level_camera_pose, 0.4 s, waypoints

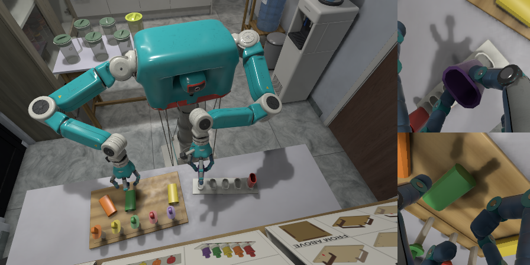R -291 859 334, 6 95 -31, 98 0 20, 56, tips 0 -50 123, 19 0 91, 0 20 123, -19 0 91. L 10 766 361, 1 90 -44, -100 1 0, 21, tips 0 17 123, 76 0 121, 0 -18 123, -76 0 121. Base. Camera 1732, 0 82 57, 100 0 0
R427715334506595469598500520056t500500500i500500500m500500500r500500500 L502692340501590456400501500021t500500500i500500500m500500500r500500500 B500500500

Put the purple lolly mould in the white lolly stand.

R428720329506595469598500519056 L503700340501590456400501499006t500489494m500517491
